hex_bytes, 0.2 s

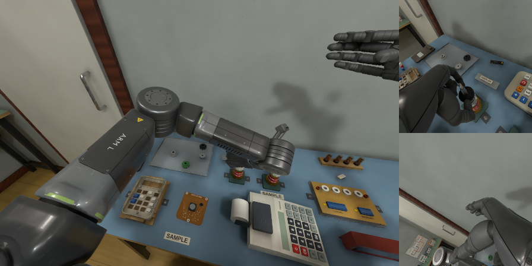R 262 62 283, -99 3 17, 17 1 99, 96, tips 15 -12 123, 21 106 124, 4 106 125, -13 107 122, -28 104 102. L 145 461 364, 21 94 27, 78 0 -62, 17, tips 17 -25 107, 18 -68 108, 7 -45 62, -10 -43 56, -22 -42 50. Camera 567, -2 65 76, 100 2 0

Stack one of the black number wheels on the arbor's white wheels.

800800800800800800000800800800800800800800800800800800800800800800800800800800800800FA07FB8428157F37C1817800800800800800800800800800
